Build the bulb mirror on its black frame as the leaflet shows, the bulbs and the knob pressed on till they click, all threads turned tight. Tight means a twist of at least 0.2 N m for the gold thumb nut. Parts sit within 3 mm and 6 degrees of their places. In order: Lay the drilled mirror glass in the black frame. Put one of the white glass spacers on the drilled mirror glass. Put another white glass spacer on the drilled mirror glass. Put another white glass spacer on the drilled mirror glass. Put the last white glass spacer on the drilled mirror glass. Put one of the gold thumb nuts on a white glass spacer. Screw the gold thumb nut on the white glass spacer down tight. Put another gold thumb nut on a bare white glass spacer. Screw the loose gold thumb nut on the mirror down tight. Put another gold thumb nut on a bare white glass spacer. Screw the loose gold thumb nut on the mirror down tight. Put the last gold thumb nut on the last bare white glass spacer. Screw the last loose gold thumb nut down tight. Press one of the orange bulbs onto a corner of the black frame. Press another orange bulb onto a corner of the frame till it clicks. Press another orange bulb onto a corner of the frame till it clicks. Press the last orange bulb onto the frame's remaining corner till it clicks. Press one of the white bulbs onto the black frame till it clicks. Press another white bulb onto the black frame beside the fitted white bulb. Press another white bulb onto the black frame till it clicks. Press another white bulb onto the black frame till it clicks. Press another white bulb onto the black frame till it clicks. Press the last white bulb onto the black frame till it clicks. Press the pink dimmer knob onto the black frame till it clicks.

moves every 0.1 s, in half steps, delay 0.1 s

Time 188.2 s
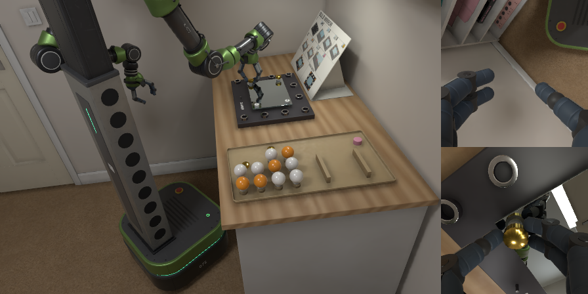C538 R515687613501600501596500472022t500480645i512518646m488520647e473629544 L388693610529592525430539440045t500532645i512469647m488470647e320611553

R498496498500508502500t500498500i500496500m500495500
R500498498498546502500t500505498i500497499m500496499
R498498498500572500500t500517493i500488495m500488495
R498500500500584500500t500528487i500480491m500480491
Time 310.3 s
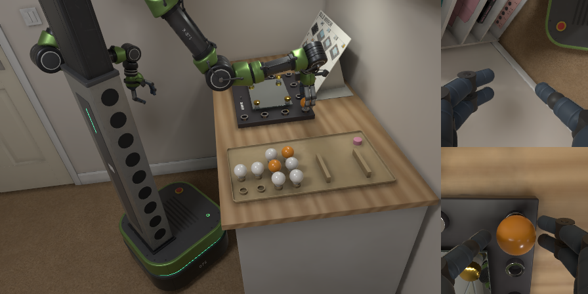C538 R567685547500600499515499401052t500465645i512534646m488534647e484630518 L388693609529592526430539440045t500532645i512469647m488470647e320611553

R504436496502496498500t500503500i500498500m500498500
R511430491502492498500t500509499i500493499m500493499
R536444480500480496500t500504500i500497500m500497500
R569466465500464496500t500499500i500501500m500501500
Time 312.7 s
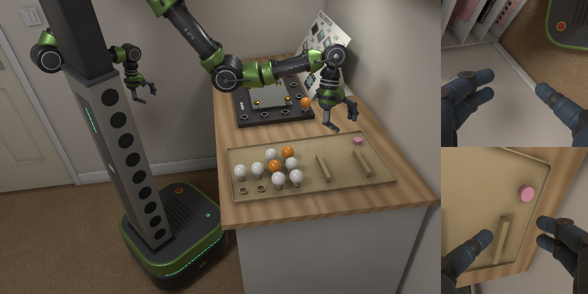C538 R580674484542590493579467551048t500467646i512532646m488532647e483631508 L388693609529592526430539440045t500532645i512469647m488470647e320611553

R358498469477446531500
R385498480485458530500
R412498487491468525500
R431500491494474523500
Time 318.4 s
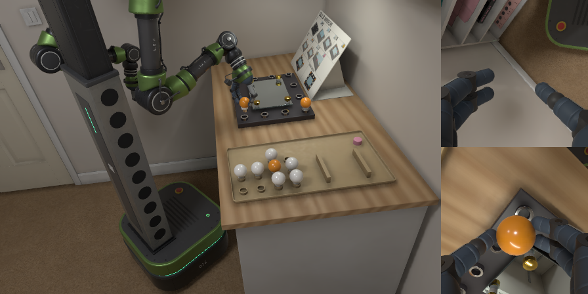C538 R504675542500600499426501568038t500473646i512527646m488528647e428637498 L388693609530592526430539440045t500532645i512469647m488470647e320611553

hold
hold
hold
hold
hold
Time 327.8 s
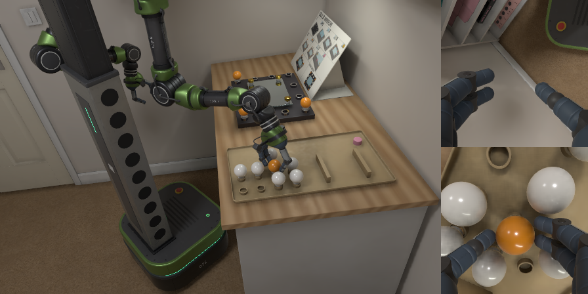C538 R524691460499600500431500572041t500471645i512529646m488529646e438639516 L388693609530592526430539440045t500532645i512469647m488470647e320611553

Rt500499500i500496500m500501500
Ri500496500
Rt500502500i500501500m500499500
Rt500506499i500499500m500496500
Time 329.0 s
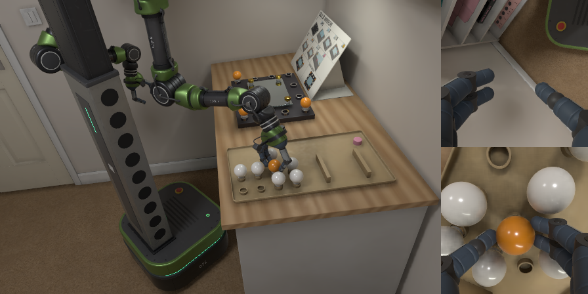C538 R524690460499600500431499572037t500472645i512526646m488528647e438639516 L388693609530592526430539440045t500532645i512469647m488470647e320611553

R506408515500496500500
R508398535500492500500
R518410575502484500500t500503499
R526432612502476500500
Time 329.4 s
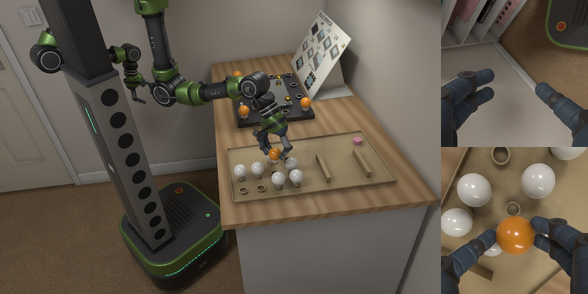C538 R525677463500600500429500571038t500472645i512526646m488528647e439639516 L388693609530592526430539440045t500532645i512469647m488470647e320611553

R532458645502468500500t500504499
R536476663500464500500t500505499
R539490673502462500500
R539498677502462500500
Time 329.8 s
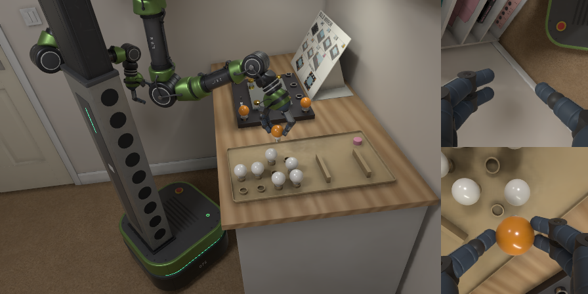C538 R531670488500600499417500556038t500472645i512526646m488528646e436639514 L388693609529592526430539440045t500532645i512469647m488470647e320611553

R539500681502460500500
R539500681502460500500
R540500683502460502500
R540500683502460500500
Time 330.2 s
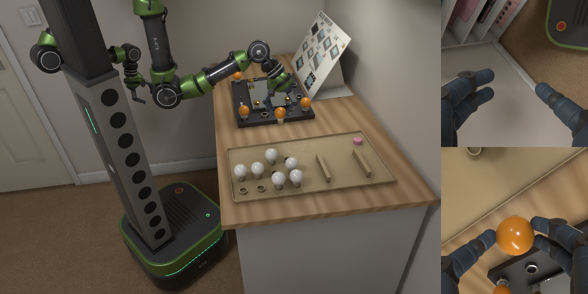C538 R537670515500600499407500537038t500472645i512526646m488528646e440639512 L388693609529592526430539440045t500532645i512469647m488470647e320611553

R540500683502460500500
R540502683504460500500
R539500681504460500500
R539500681502460500500
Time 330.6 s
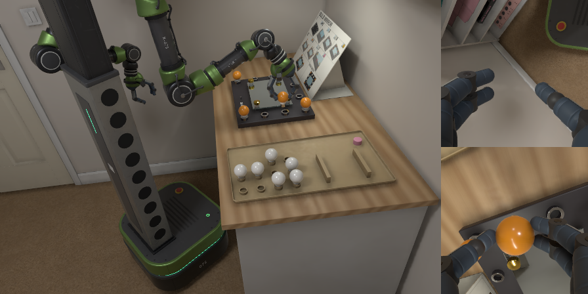C538 R544670543500600499401500516038t500472645i512526646m488528646e450639515 L388693609529592526430539440045t500532645i512469647m488470647e320611553

R539500681502460500500
R540500683502460500500
R540500683502460500500
R542498683502460500500
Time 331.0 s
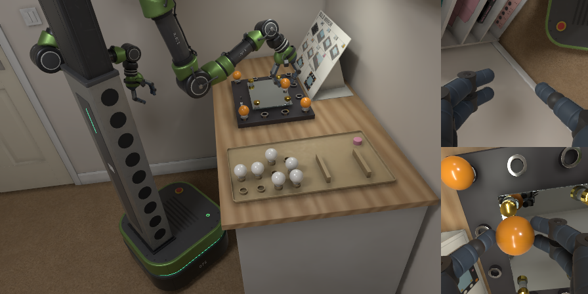C538 R549670568500600499400500498038t500472645i512526646m488528646e460638522 L388693610529592526430539440045t500532645i512469647m488470647e320611553

R539498681502460500500
R539498681504460500500
R539498681502460500500
R539500679502460500500
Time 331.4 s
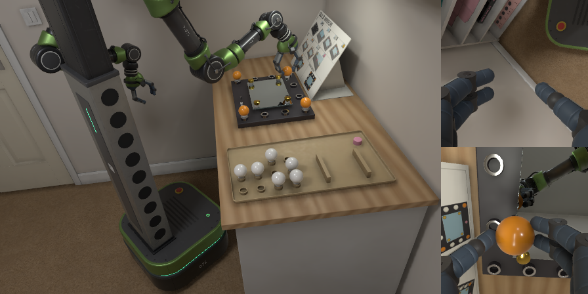C538 R557670600499600499403499474038t500472645i512526646m488528646e476630540 L388693610529592525430539440045t500532645i512469647m488470647e320611553

R538504671502462500500
R535510655504466500500
R525522620504474500500
R515532581504482500500
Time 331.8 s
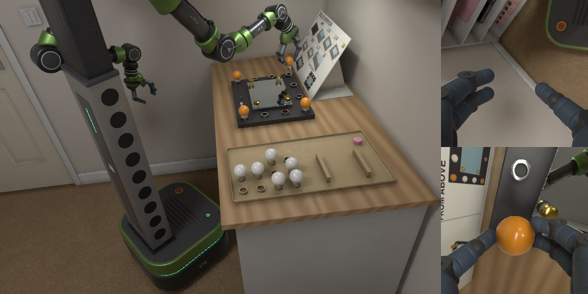C538 R562671622499600499409499458038t500472645i512526646m488528646e485620553 L388693610529592525430539440045t500532645i512469647m488470647e320611553

R509528543
R504518518502494498500
hold
hold
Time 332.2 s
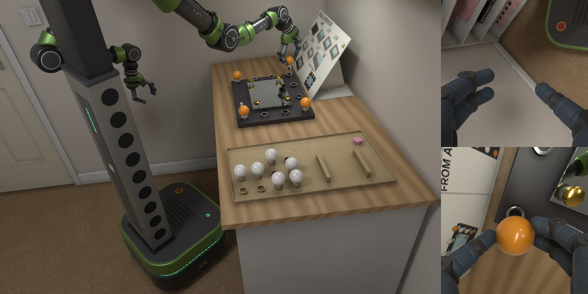C538 R564675630499600500412499452038t500472645i512526646m488528646e489614559 L388693610529592525430539440045t500532645i512469647m488470647e320611553

hold
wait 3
R498496498
hold
hold
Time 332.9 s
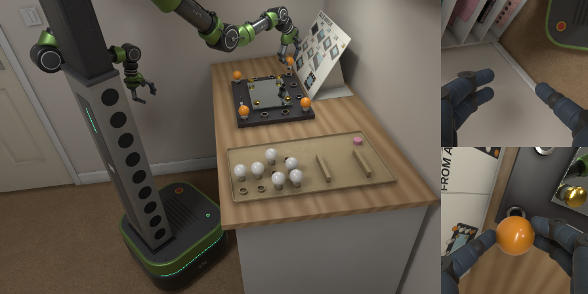C538 R564676630500600500412500452038t500472645i512526646m488528646e489614559 L388693610529592525430539440045t500532645i512469647m488470647e320611553

hold
R496518498
R496536498
R494544499
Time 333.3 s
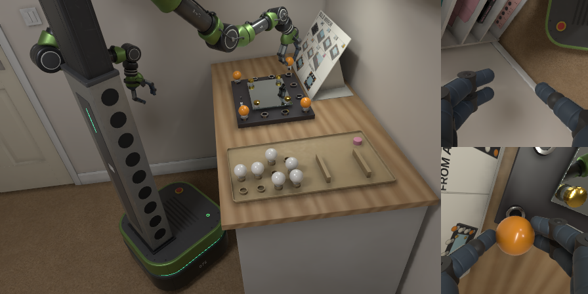C538 R563678630500600500412500452038t500472645i512526646m488528646e489614559 L388693610529592525430539440045t500532645i512469647m488470647e320611553

R496536498
R498522498
hold
hold
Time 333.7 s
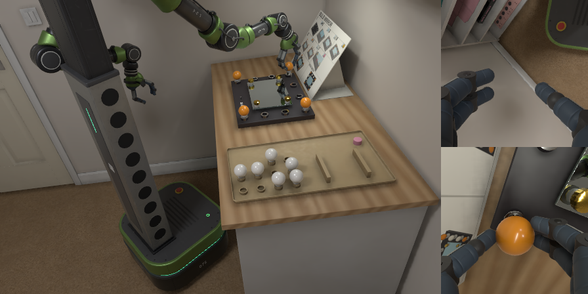C538 R563683630500600500412500452038t500472645i512526646m488528646e489613560 L388693610529592525430539440045t500532645i512469647m488470647e320611553

R498500498
hold
hold
hold
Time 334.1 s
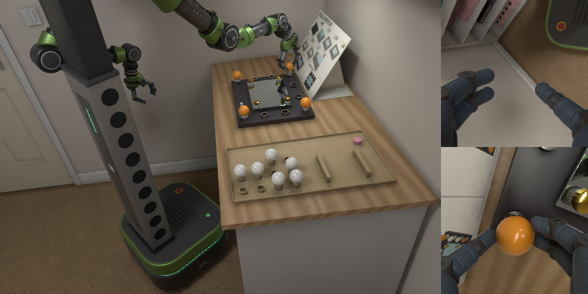C538 R563683630500600500412500452038t500472645i512526646m488528646e489613560 L388693610529592525430539440045t500532645i512469647m488470647e320611553

Rt500507499i500495499m500494499
R500502498t500515496i500488497m500487497
R500508498t500524491i500481494m500480493
R500512498t500526490i500479493m500478493
R498514498t500526490m500477493
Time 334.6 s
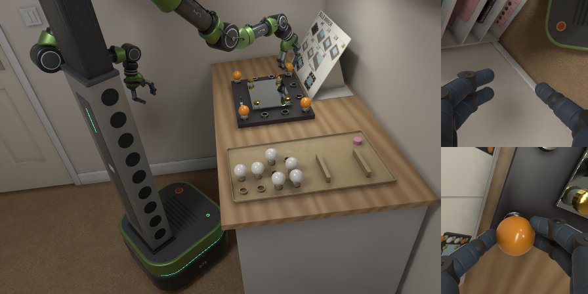C538 R563684630500600500412500452035t500474644i512525646m488527646e489613560 L388693610529592525430539440045t500532645i512469647m488470647e320611553

R498514498
R498514498
R498516498
R498520498
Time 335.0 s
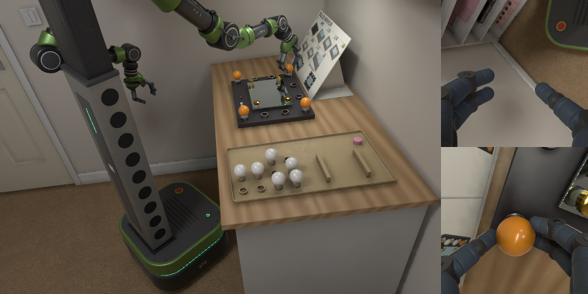C538 R563685630500600500412500452035t500474644i512524646m488527646e490612560 L388693610530592525430539440045t500532645i512469647m488470647e320611553

R498526498
R498530496
R498534496
hold
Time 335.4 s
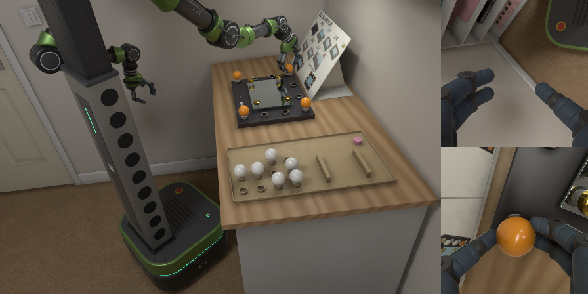C538 R563686631500600500412500452034t500474644i512525645m488527646e490612561 L387693609530592526430539440045t500532645i512469647m488470647e320611553

R502502502500500500500
hold
hold
hold
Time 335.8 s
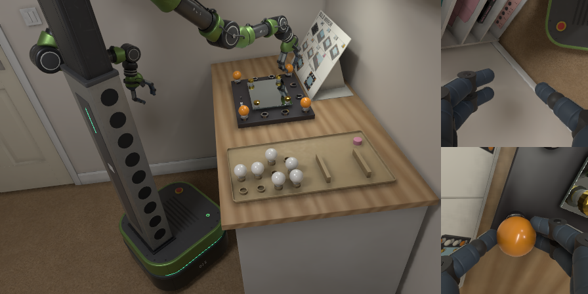C538 R563685631500600500412500452035t500475644i512525646m488528646e490612561 L388693610530592525430539440045t500532645i512469647m488470647e320611553

hold
hold
R500500500500500500500
hold
hold
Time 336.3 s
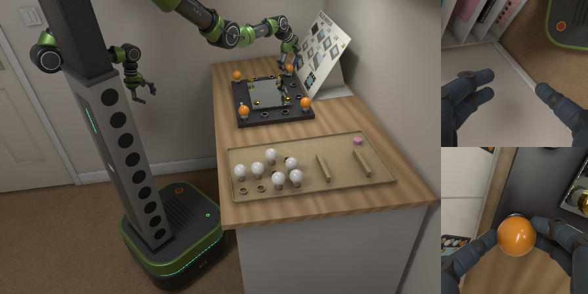C538 R563685631499600500412499452035t500475644i512525646m488528646e490612561 L388693610530592525430539440045t500532645i512469647m488470647e320611553

hold
Rt500523492i500481495m500479494
Rt500511497i500491498m500490498
Rt500499500i500501500m500500501
Rt500498500i500501500m500502500
Rt500497500i500502500m500502500
Rt500496500i500503500m500503499
Rt500494501i500506500m500505500
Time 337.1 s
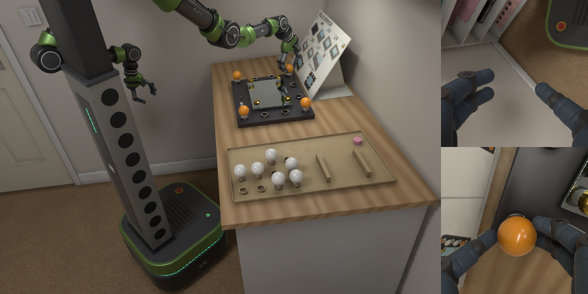C538 R564685631499600500412499452040t500472644i512528646m488531647e490611561 L388693610529592525430539440045t500532645i512469647m488470647e320611553

Rt500494501i500507500
Ri500505500m500502500
hold
Rt500498500i500500501
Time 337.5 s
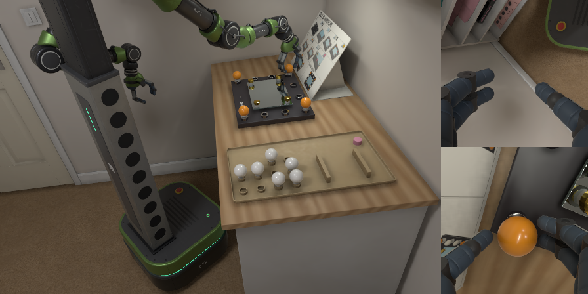C538 R564686631499600500412500452051t500466645i512534646m488535647e490612561 L388693610529592525430539440045t500532645i512469647m488470647e320611553

R500480498
R500454498t500501500i500499500m500498500
R499436494t500504500i500497500m500497500
R496432484500504500500t500501500i500499500m500499500
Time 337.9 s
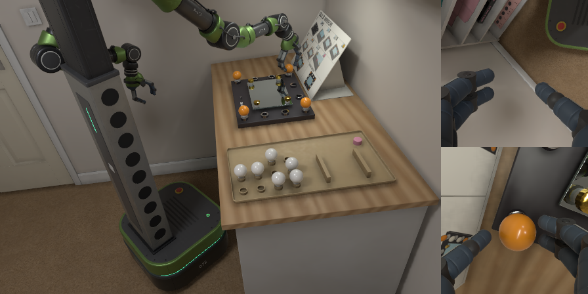C538 R564681631500600500412500452050t500466645i512534647m488533647e489613560 L388693610529592525430539440045t500532645i512469647m488470647e320611553

R491446453500510500500t500505499i500495499m500496499
R487466413500520500500t500499500i500499500m500499500
R480482373500528500500
R477492346500534500500m500501501
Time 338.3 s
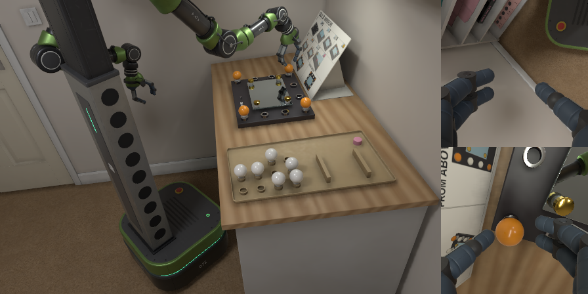C538 R563674623500600500410500457046t500468645i512531646m488531646e486618556 L388693610529592525430539440045t500532645i512469647m488470647e320611553

R474496328500536500500m500501500
R473500320500538500500
R472500318498540500500
R472500318498540500500
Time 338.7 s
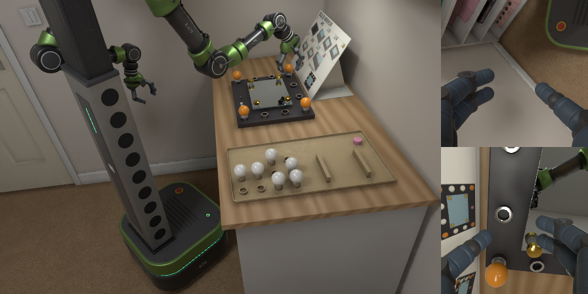C538 R559674593501600501402501478048t500467645i512532647m488532646e474631536 L388693609529592525430539440045t500532645i512469647m488470647e320611553

R473500320498540502500
R471500318498540502500
R471500318498540502500
R471502318498540500500
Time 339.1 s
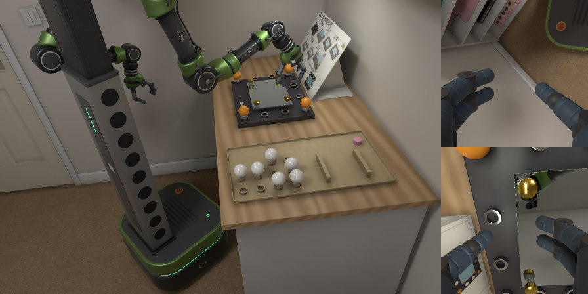C538 R554674565500600501400500500049t500467645i512532647m488532646e463637523 L388693610529592525430539440045t500532645i512469647m488470647e320611553

R473502318498540500500
R473502320498540500500
R473500320498540500500
R473500320498540500500
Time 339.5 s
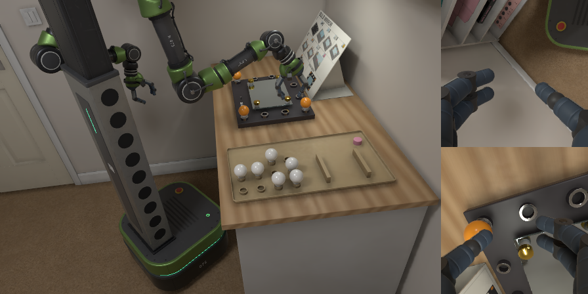C538 R551674540500600501402500518049t500467645i512532647m488532646e455639517 L388693609530592525430539440045t500532645i512469647m488470647e320611553

R473500320498542500500
R473500320498542500500
R473502320498540500500
R473502318498540500500
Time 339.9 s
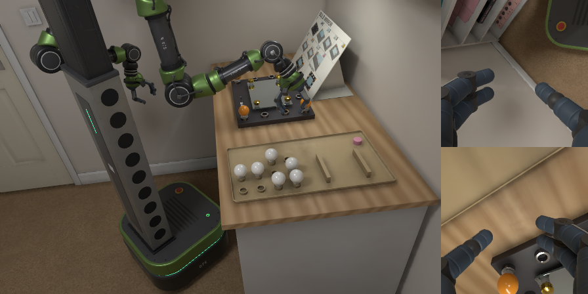C538 R547674512500600501408500540049t500467645i512532647m488532646e448639513 L388693609530592525430539440045t500532645i512469647m488470647e320611553

R473502318498540500500
R474500318498540500500
R475506324498540500500
R476512332498538500500
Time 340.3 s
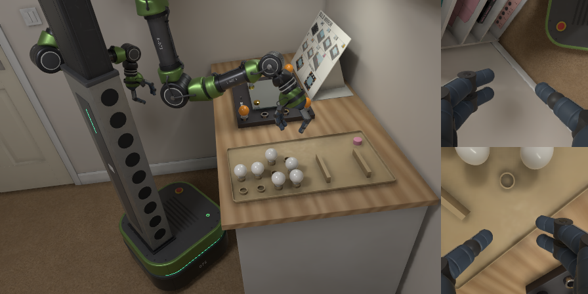C538 R543674484500600502419499558049t500467645i512532647m488532646e446639512 L388693609530592526430539440045t500532645i512469647m488470647e320611553

R479526359498530500500
R485540395496522500500
R491538437496514500500
R495526468
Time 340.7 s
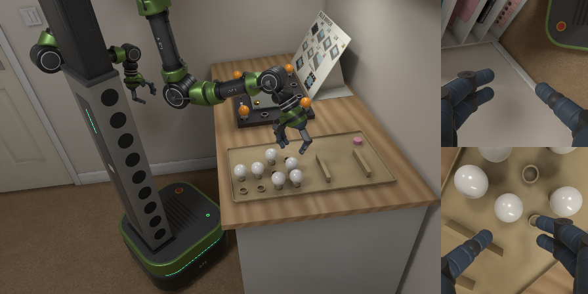C538 R539679462500600501430499571049t500466645i512532647m488532646e450639510 L388693609530592526430539440045t500532645i512469647m488470647e320611553

hold
hold
hold
R500500500500500500500
hold
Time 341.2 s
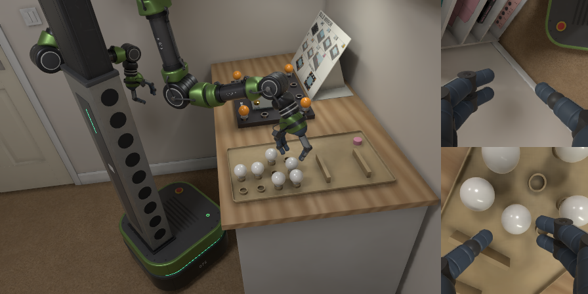C538 R539681460500600500431500572049t500467645i512532647m488532646e450639510 L388693609529592526430539440045t500532645i512469647m488470647e320611553

R498516500
R496538500
R496554500
R496556500
R498544502
